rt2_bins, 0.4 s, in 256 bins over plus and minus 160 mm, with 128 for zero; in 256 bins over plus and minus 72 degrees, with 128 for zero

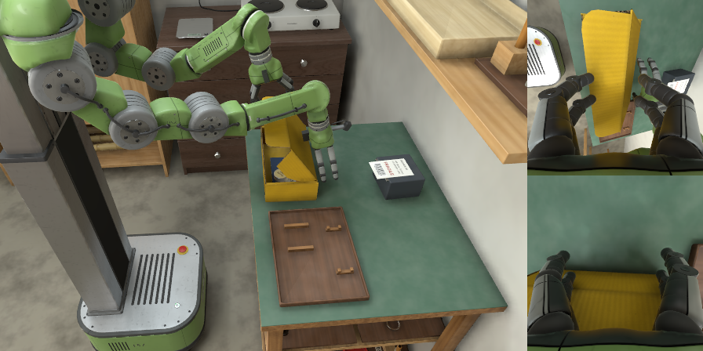R 671 26 70, 22 8 -97, 3 -100 -7, 126, tips 18 -73 147, 18 73 147, -18 73 146, -18 -73 146. L 520 96 237, 26 -1 -96, 96 -1 26, 61, tips 19 40 146, 18 -38 147, -18 -38 147, -18 40 146. Base. Camera 422 -909 894, 4 73 -68, 100 -6 0

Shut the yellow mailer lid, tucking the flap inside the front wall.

0 128 128 128 128 128 128 0 128 128 128 128 128 128 128 128 128 128 128 128 135 128 132 128 128 128 124 128 128 128 128 128 128 128 128 128 128 128 128 128 128 128
